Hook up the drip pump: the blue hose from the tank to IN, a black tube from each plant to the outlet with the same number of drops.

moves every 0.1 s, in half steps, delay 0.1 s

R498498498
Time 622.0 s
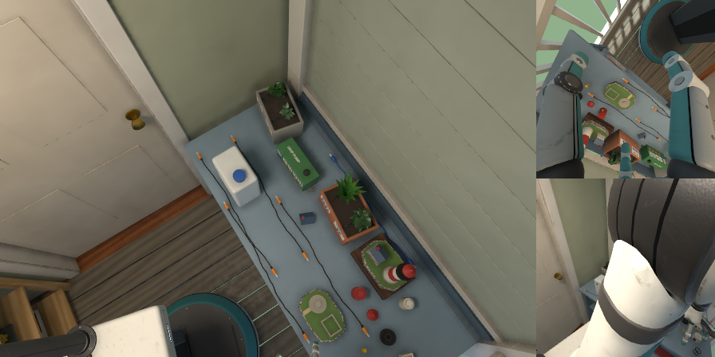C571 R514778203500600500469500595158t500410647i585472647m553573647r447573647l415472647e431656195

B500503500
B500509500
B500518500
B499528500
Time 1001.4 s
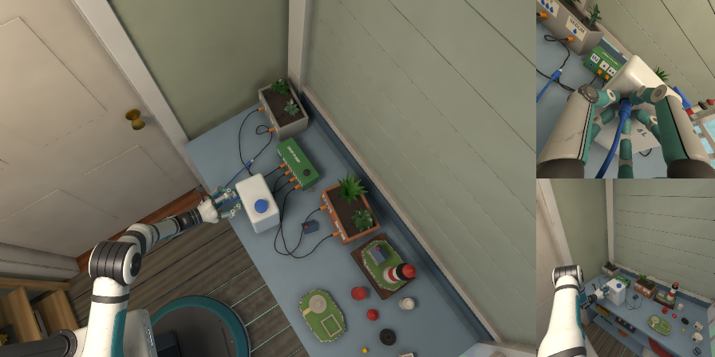C571 R456827345586522546542520411037t500471646i526491644m516522645r486519646l476492647e398720275

R482490485t500502501i502500503m500501502r498502501
R470490482t500502500i498501501m497497500r499501501l499500500
R461488478t500502500i494502500
R459486478i495501500
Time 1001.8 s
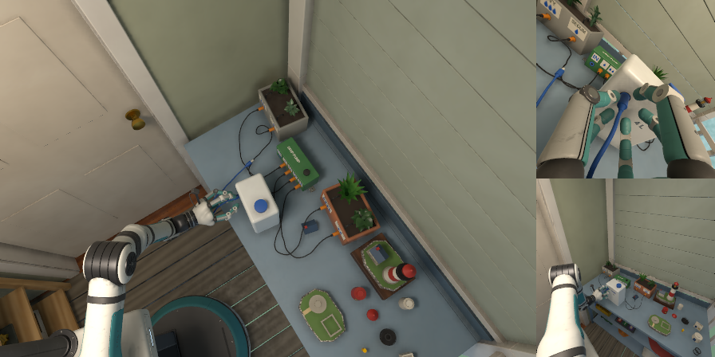C571 R451826342586522546542520411038t500473647i529491647m517523647r485521647l475492647e396718275

R474492484i496501500m499499500
R491496493
hold
hold
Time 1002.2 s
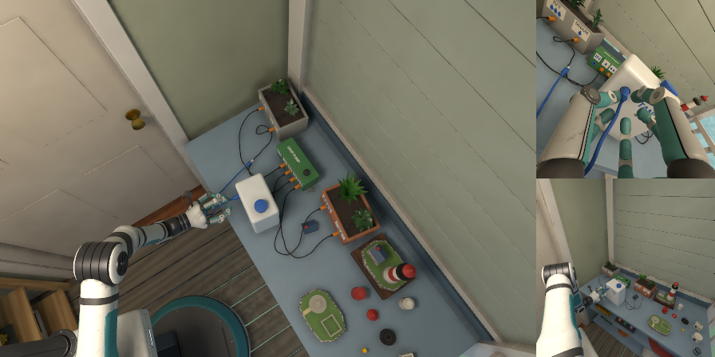C571 R447825339586522546542520411036t500474647i525492647m516521647r485521647l475492647e392716274

R497488495t500497500i503499500m501502500r498502500l497499500
R493476495t500499500i501500500m500501500r499501500l499500500
R491462493t500496500i504499500m502503500r497504500l496499500
R491450493t500501500i500500499m500500499r500500499l501500500
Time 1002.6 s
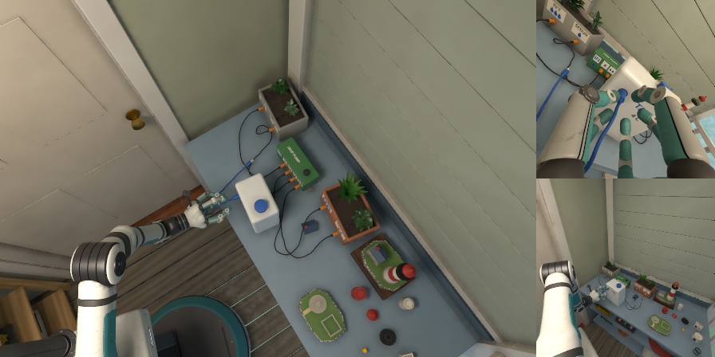C571 R445820339586522546542520411039t500472647i526492647m516522647r484522647l471491648e391712273

R493444495502500500500m500499500
R499446496504498503500m499499500r501499500l505501499
R507454495502492514500i499500500r501499500
R515460494498486528500
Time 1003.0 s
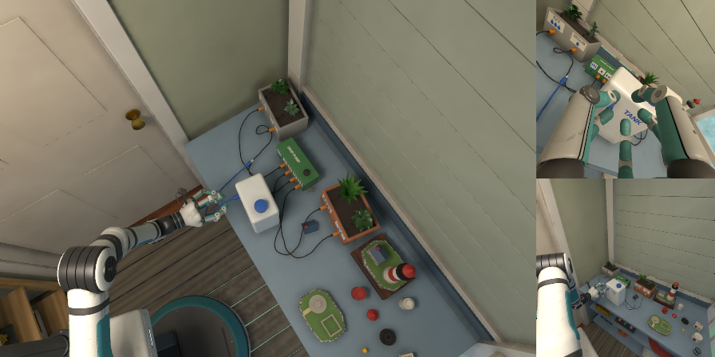C571 R445810338584525548543524413038t500473647i526492646m516522647r484522647l474491647e392700268

R521466493496480540500
R523470491495476546500
R526474490491476547500
R526476490489478547500
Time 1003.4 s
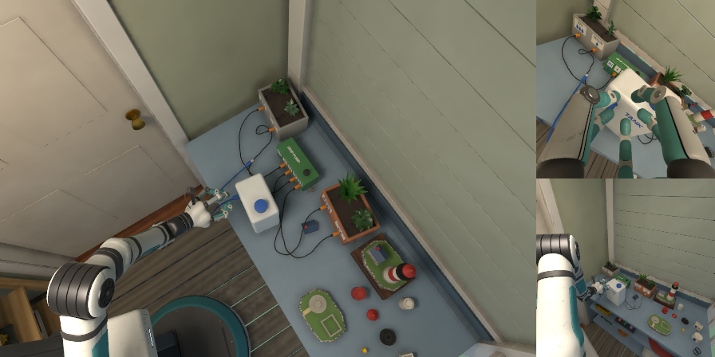C571 R449804337562551559548535419037t500473647i526492646m516522647r484522646l474492647e402681254

R528480490486480542500
R530482490482482538500
R532484490479482533500
R532484490475482531500
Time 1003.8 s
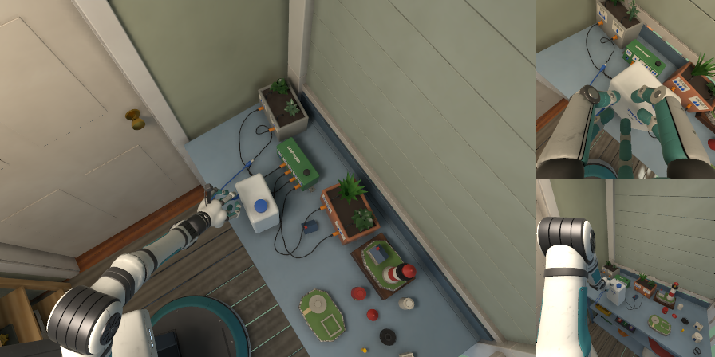C571 R455801336536573558548539421037t500473647i526492646m516522647r484522646l474492647e411673243

R530488490474482528500
R527488492476480527500
R529488492472478524500
R532488490466476523500
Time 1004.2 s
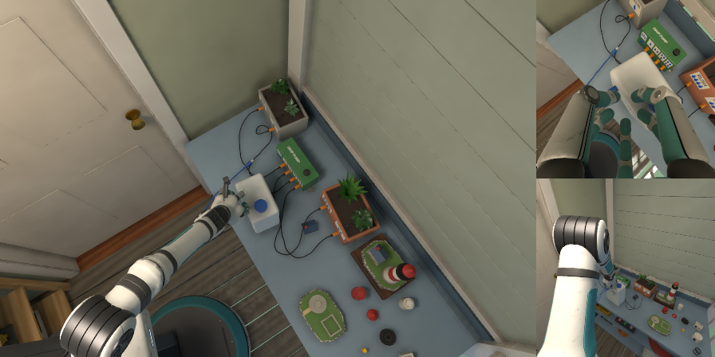C571 R461799334512588545553533422037t500473647i526492646m516522647r484522646l474492647e418674241

R532490490461478519500
R529488492460480510500
R523490491459482504500
R520490491464486501500
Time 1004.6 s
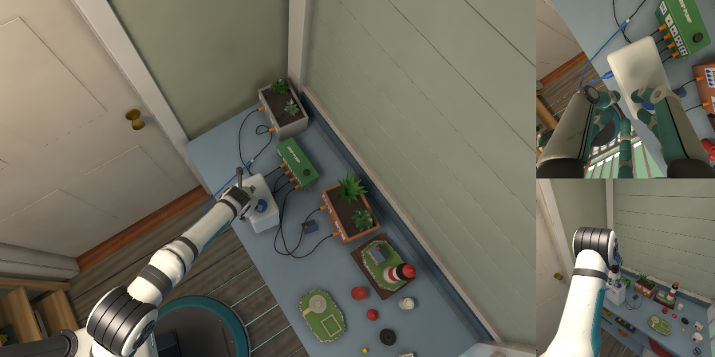C571 R468797332498598517562515423037t500473647i526492646m516522647r484522646l474492647e424682246

R515492494470492498500
R509494495477494495500
R503496496
hold
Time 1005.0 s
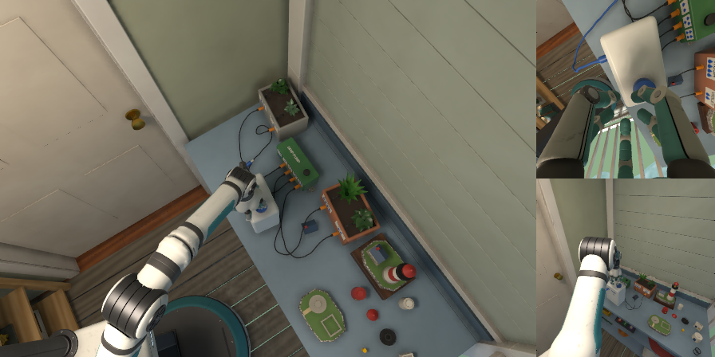C571 R471796331500600500566500425037t500473647i526492646m516522647r484522646l475492647e425688251

hold
R499498496500500500500
hold
hold
B501506500
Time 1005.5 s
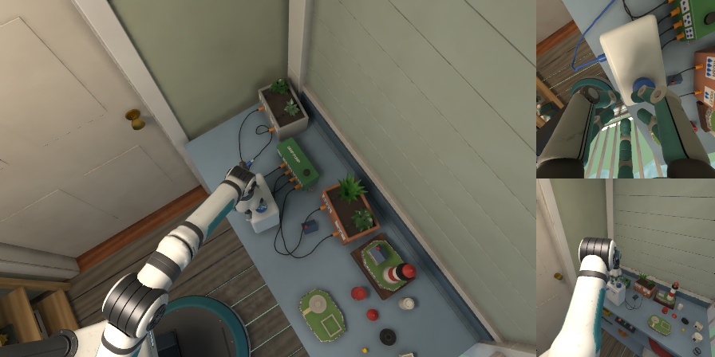C571 R471796331500600500566500425037t500473647i526492646m516522647r484522646l475492647e426688251

B503515500
B505526500
B506536500
B507545500
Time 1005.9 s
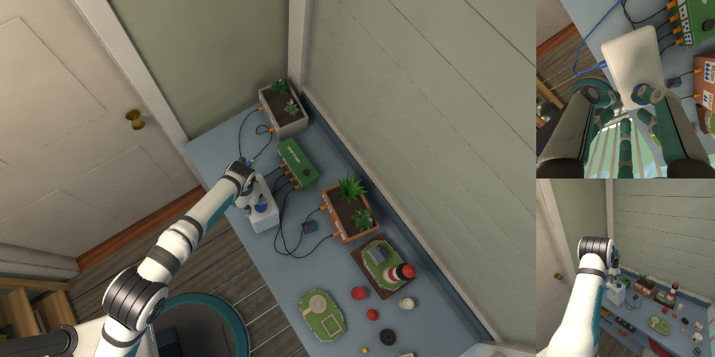C571 R470796339500600500566500425037t500473647i526492646m516522647r484522646l475492647e424688262

B509551501
B510555501
B510558500
B510558500
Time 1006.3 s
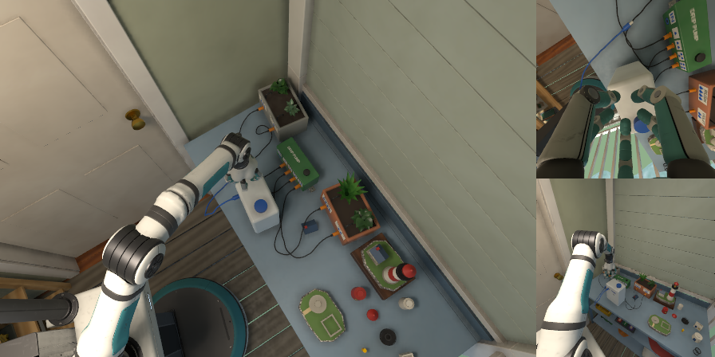C571 R466797362500600500567500425037t500473647i526492646m516522647r484522646l475492647e420688286

B510557500
B509554500
B508549500
B507541501
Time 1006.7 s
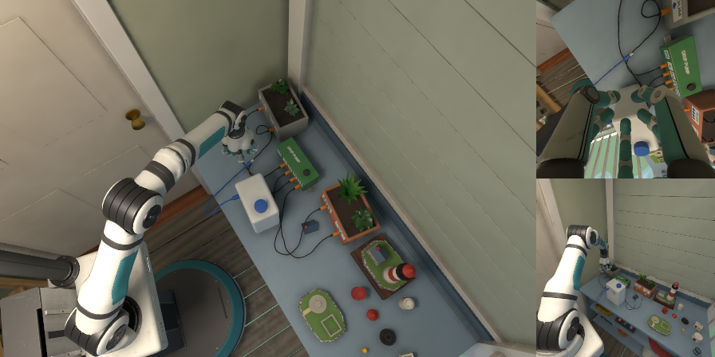C571 R463796384500600500566500425037t500473647i526492646m516522647r484522646l475492647e418688304

B506533501
B505523500
B503513500
hold
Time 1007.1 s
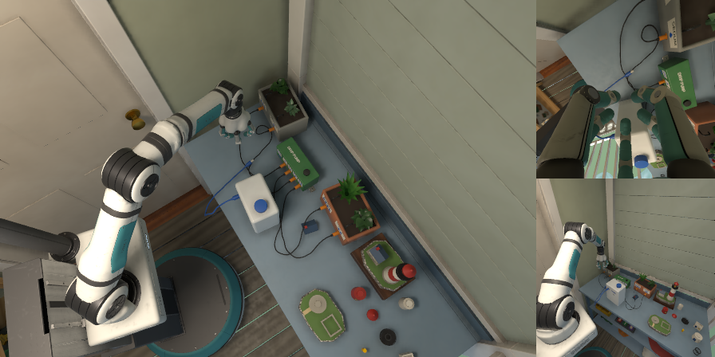C571 R461796400500600500567500425037t500473647i526492646m516522647r484522646l475492647e415687320

hold
hold
hold
hold
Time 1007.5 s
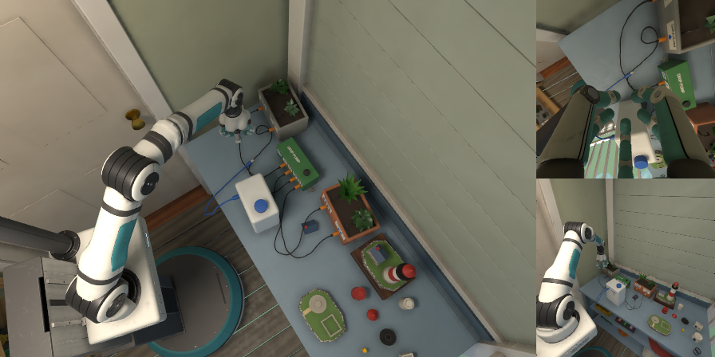C571 R461796400500600500567500425037t500473647i526492646m516522647r484522646l475492647e415688321

R499524496
R500550488
R502576484498502500500
R502592484
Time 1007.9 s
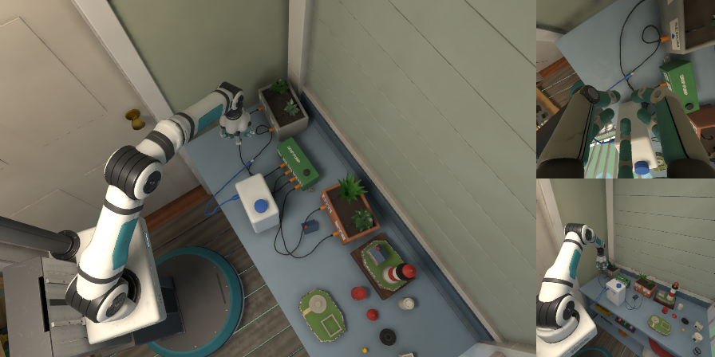C571 R461804399500600500566500425037t500473647i526492646m516522647r484522646l475492647e417692323

R502604484500502500500
R501606482
R501604482502502500500
R500600484502502498500
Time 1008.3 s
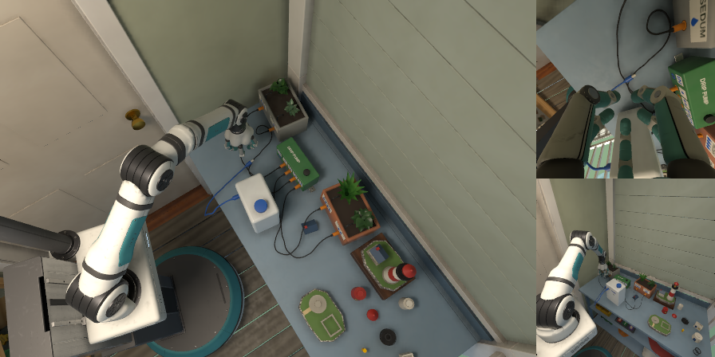C571 R461825397499600499565499424037t500473647i526492646m516522647r484522646l475492647e420700327

R500588486
R500574488
R499558492
R499542494
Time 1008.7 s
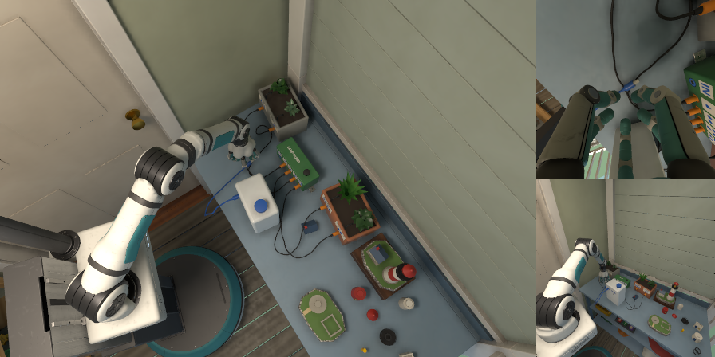C571 R462846394500600499565500424037t500473647i526492646m516522647r484522646l475492647e424714331

R499520496
hold
hold
R498496498500502500500
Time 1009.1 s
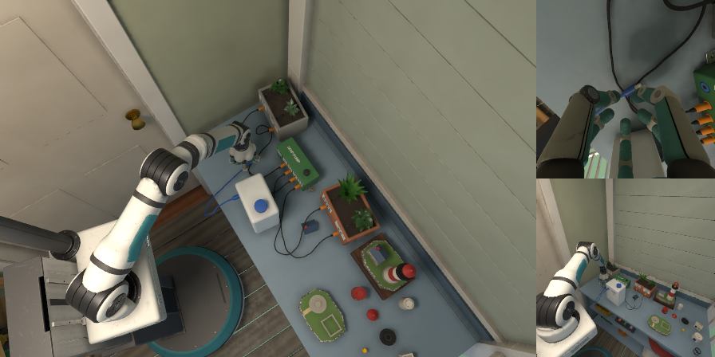C571 R462851394500600500565500424037t500473647i526492646m516522647r484522646l475492647e424716331

hold
hold
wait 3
R499496496
hold
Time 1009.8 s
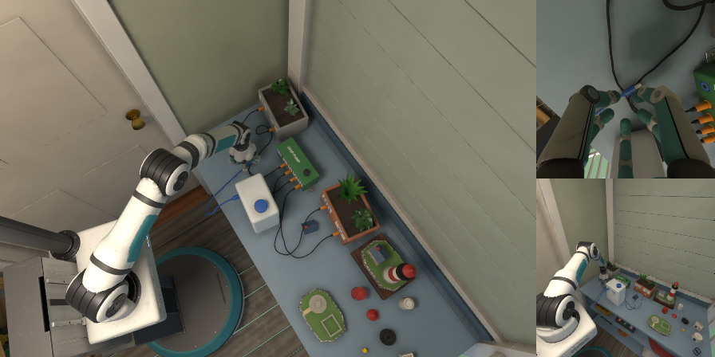C571 R462851394500600499564500423037t500473647i526492646m516522647r484522646l475492647e424716331

hold
hold
R504518503502500500500
R507538509
R507548507
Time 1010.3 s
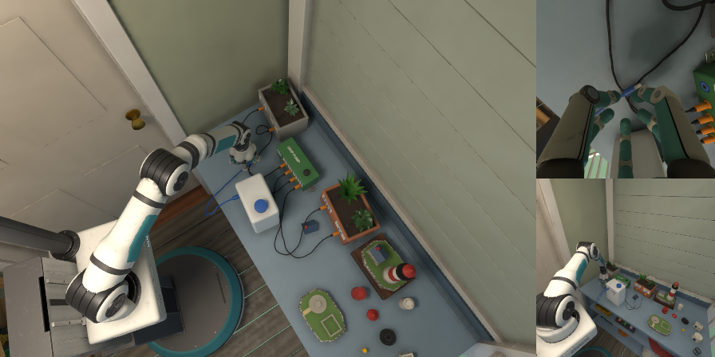C571 R462853394500600500564500423037t500473647i526492646m516522647r484522646l475492647e425721332

R505544505
R502536500
R500524498m500499500
R498514498
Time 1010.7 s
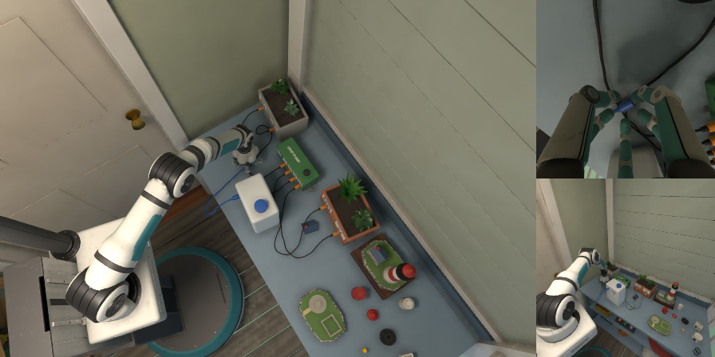C571 R463863396500600500564500423037t500473647i526492646m516522647r484522646l475492647e426729333

R498510498
hold
hold
Rt500502500i499500500m499499500r501499500l502501500
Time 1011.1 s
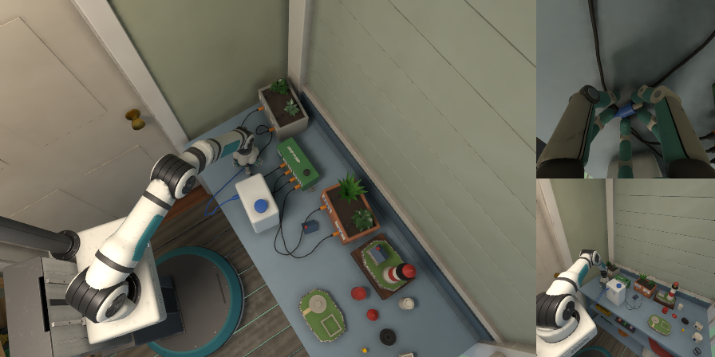C571 R463865396500600500564500423037t500473647i526492646m516521647r484522646l475492647e426730333

Rt500506500i496501500m497496500r503497500l505502500
Rl505502500
Rt500506500i496502500m497496500r503496500l505502500
Rt500506500i496502500m498498500r503496500l506502500
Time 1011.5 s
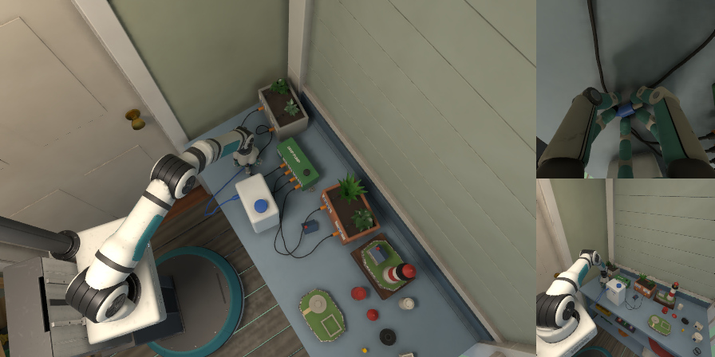C571 R463865396500600500564500423030t500479647i523492647m514519647r485520647l478493647e426730333

Rt500506500i495502500m500500499r504496500l501500500
Rt500506500i495502500m500500499r504495500l500500499
Rt500506500i494502500r501499500
Rt500506499i494503499r500500499
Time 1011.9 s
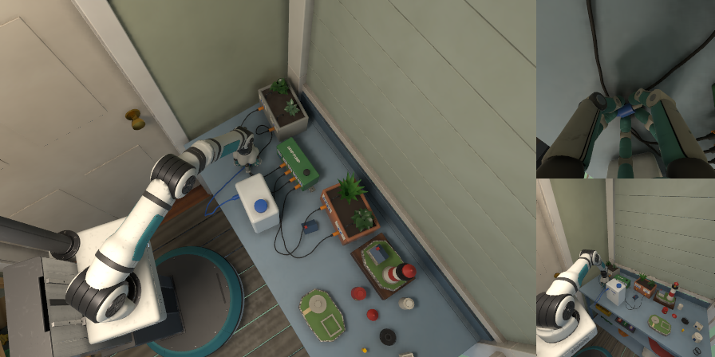C571 R463865396500600500564500423023t500486647i519493647m514519647r488517648l480493647e426730333

Rt500506500i499501499
Rt500502499i497502498r502497498l501501499
Rt500504497i492503496m497495497r505493497l506502497
Rt500506495i488504494m494491495r508489494l510504495
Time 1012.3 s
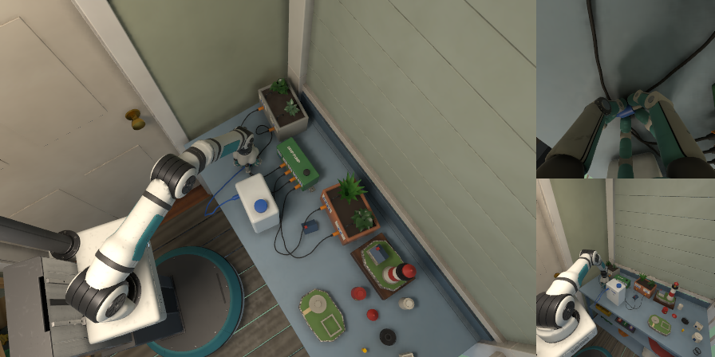C571 R463865396500600500564500423021t500489647i518494647m513520647r487518647l480493646e426730333

Rr507490495
Rm496492496l506503497
Rt500505497i491504495m497494497r505492496l504503498
Rt500504498i493503496m498495498r504493497l503502499
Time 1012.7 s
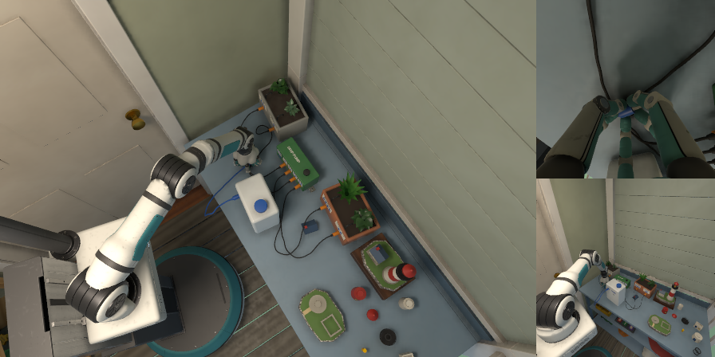C571 R463865396500600500564500423019t500490646i517494647m512518646r488517647l482493645e426730333

hold
hold
R498490498i491504495m497493497r506492495l505503497
R498480498t500505497r506491495
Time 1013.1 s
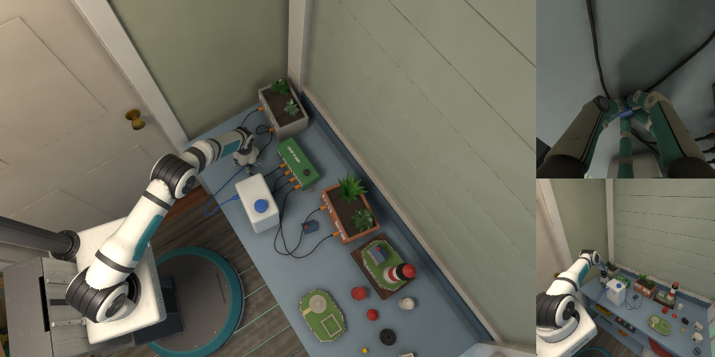C571 R463864396500600500564500423019t500490646i517494647m512518646r488517647l482493646e426730333

R492474501500492500500
R483474506500484500500
R465478515500474500500t500505498
R450484523500464500500
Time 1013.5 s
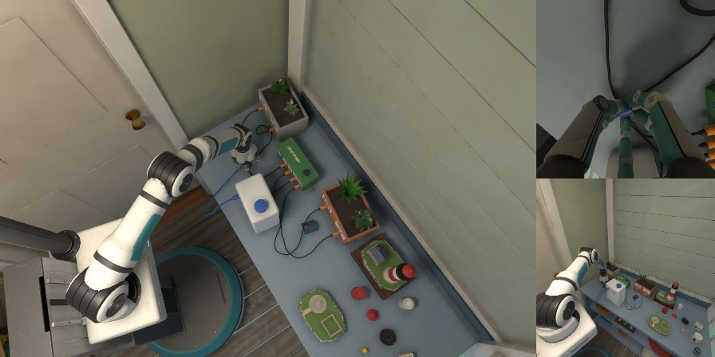C571 R460859398500600500573500431019t500490646i517494647m512518646r488517647l482493645e423725334

R439494528500460500500
R437502531502460500500
R437508531502460500500
R437512529500460500500
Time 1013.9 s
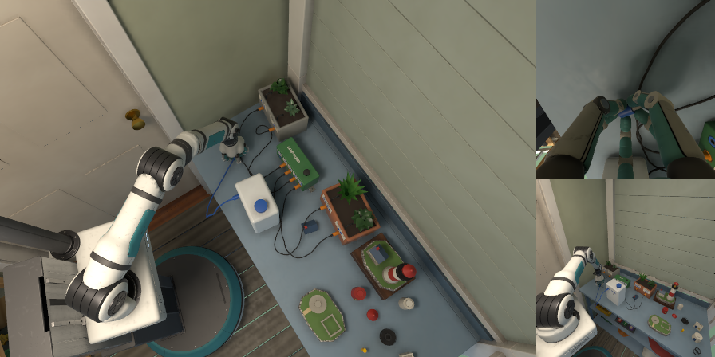C571 R446860405500600501590500457019t500490646i517494647m512518646r488517647l482493645e416726338

R444516524500460500500
R454516522500460500500
R467516515502462500500
R477514509502468500500
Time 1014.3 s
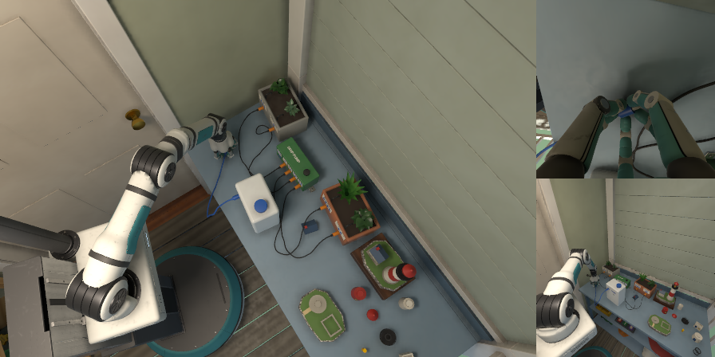C571 R437864410500600500598500482019t500490646i517494647m512518646r488517647l482493645e411729340

R488508502500482500500
R496504499500494500500t500503498i493503497m498494498r505493496l504502499
R498504498t500501499i498501499m499498499r502497499l501501500
Rt500499500i501500500m500501500r499500500l499500500
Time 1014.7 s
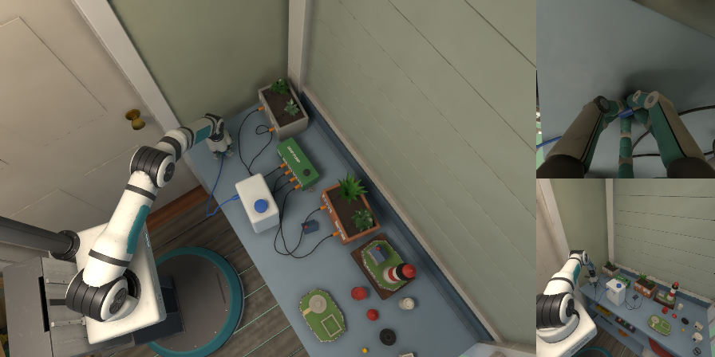C571 R435865411500600500600500494019t500489646i517494647m513518646r488517647l482493646e410732341

Rr499501500l499500500
Rt500499500m501501500l498500500
Rt500499500i501500500r499501500
Rt500496500i503499500m502502500r498502500l496500500
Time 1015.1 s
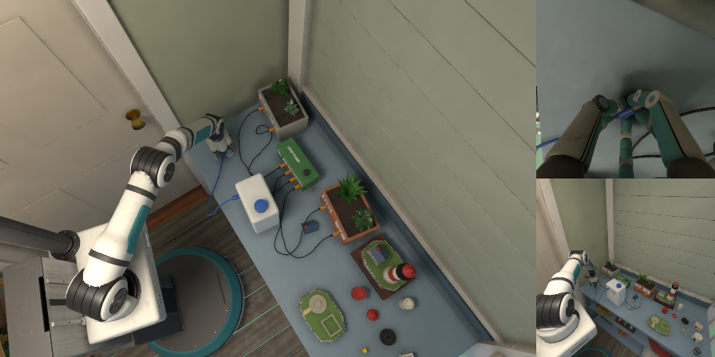C571 R435866411500600500600500494023t500488646i518494647m513520646r488519647l481492645e410733341

R499498496t500491500i507498499m505505499r495505499l491498500
Rt500486500i509497499m506507500r493508499l486497501
Ri506498500r492508499l489498501
Rm502503500r497503500l495499501
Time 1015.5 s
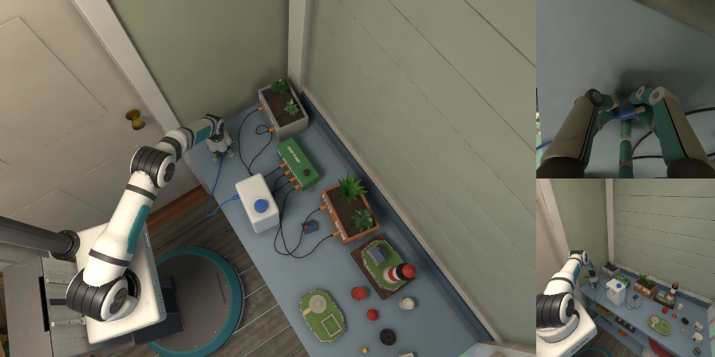C571 R435866411500600500600500494042t500476646i526491646m519526646r482525646l470490646e410732341

Ri500500501m500500501r501499501l501500501
Rm499499500r503497501l503501500
Rm499498500r503496500l503501500
Rm499498500r502497500l503501500
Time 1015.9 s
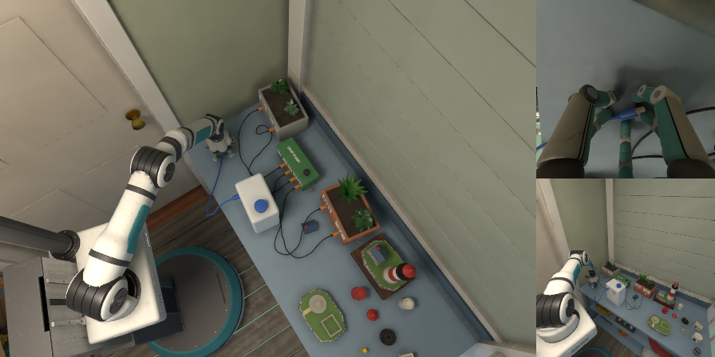C571 R435866411500600500600500494042t500473646i526491647m519526647r483524647l471490646e410732341

Rm499498500
R498496498m498498500r501499500l503501500
R498486498m498497500
R501472496
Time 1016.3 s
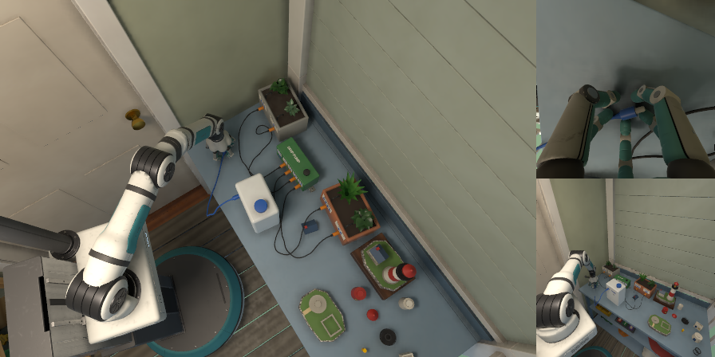C571 R435866411500600500600500494039t500473646i526491647m517524647r484522647l473491647e410732341

R505460491508512501500
R510454485514524502500
R515454482516528500500
R517460482518530501500
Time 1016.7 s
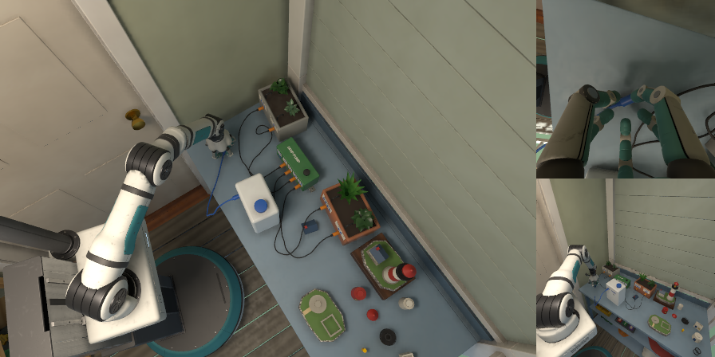C571 R437856409500600509598502480038t500473646i526491647m516522647r484522647l474491646e411719338

R512470486516528502500
R506480489514522502500
R501490492508512501500
R501496496502504500500
